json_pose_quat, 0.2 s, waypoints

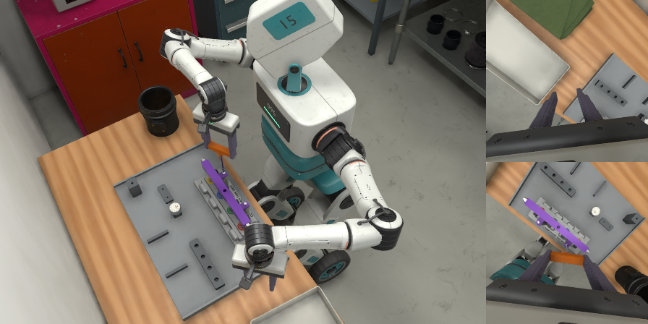R 333 2 253, 0 0 -100, 55 -83 0, 79. L 428 426 208, 0 0 -100, 74 -67 0, 50. Base. Camera 652 873 1464, -24 -53 -81, -88 47 -5
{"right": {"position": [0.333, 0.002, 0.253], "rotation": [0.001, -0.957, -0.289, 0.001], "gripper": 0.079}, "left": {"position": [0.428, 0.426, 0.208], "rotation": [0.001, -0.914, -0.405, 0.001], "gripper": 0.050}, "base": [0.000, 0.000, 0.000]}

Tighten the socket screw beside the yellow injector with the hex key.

{"right": {"rotation": [0.001, -0.892, -0.451, 0.001], "gripper": 0.069}}
